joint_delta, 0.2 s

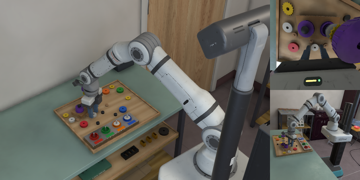R joints -19 51 85 0 44 -10, 646 201 30, 0 0 -100, 49 -87 0, 33. Torso joints 500. Base. Camera -476 750 1161, 64 -45 -63, -57 -82 0

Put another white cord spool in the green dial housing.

R501498504504494496488
